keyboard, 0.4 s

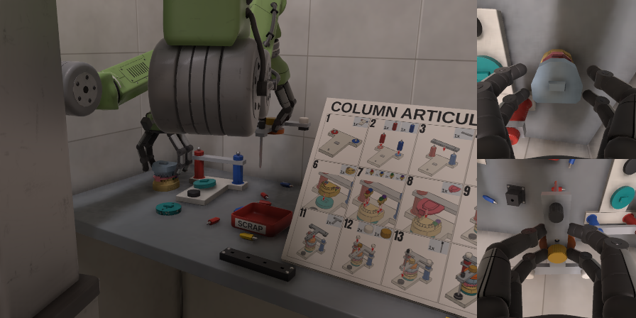R 70 172 976, 10 97 24, -92 0 39, 22, tips 18 -18 146, 18 20 146, -18 19 146, -18 -18 146. L -181 308 1092, 0 100 0, -93 0 38, 74, tips 18 45 147, 18 -45 146, -18 -45 146, -18 45 146. Base. Camera 364, 0 25 97, 100 -1 0

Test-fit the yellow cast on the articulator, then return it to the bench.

R> x15 L> f34 w1
